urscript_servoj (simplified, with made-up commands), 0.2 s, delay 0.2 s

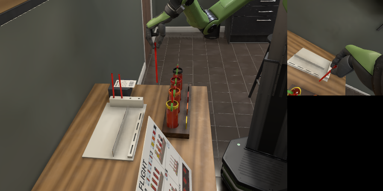R joints 41 37 91 -109 53, 564 -489 1226, 7 -1 -100, 32 -95 3, 0, tips 15 37 124, 24 53 125, 7 51 125, -10 40 64. Torso joints 890. Base. Camera 1448 22 1644, -70 -46 -55, -52 85 -6
servoj([0.7123, 0.6535, 1.5840, -1.9030, 0.9278])
rq_move(254)
set_thumb([0.015, 0.037, 0.124])
set_index([0.024, 0.053, 0.125])
set_middle([0.007, 0.051, 0.125])
set_ring([-0.010, 0.040, 0.064])
set_torso([0.890])
set_base([0.000, 0.000, 0.0000])

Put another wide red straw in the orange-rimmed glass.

servoj([0.7113, 0.6519, 1.5860, -1.9036, 0.9286])
rq_move(255)
set_thumb([0.015, 0.039, 0.124])
set_index([0.024, 0.052, 0.125])
set_middle([0.007, 0.050, 0.125])
set_ring([-0.010, 0.040, 0.065])
set_base([-0.084, -0.004, 0.0915])
